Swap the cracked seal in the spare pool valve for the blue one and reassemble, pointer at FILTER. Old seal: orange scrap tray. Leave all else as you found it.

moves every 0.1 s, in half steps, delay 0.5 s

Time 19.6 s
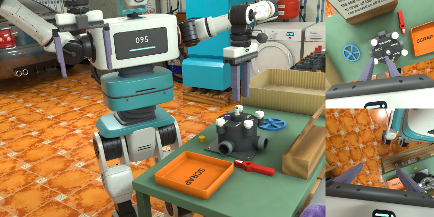C520 R436554501500600500592500539128e365492523 L557591520500600499415499447042e596527585

L498506500500512500460
L500500500500502500472
hold
hold
L502500500500452500500
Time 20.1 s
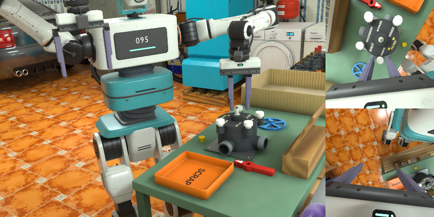C520 R437554501500600500592500539128e365492523 L557603525500600500401500514038e598532588

L502500500500406500500
L502500500500392500500e500492502
L500500500500392500500
L500500500500390500500
L500500500500390500500e500492502
L500500500500392500500
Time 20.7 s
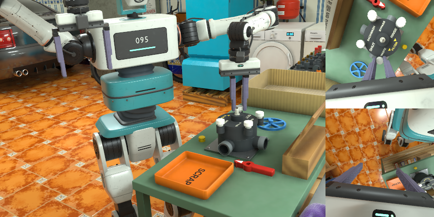C520 R436554501500600500592500539128e365492523 L557603525500600500400500492025e598533588

L498500500500392500500
L498500500500390500500e500494500
L498500500500390500500
L498500500500392500500
L498500500500392500500e498492500
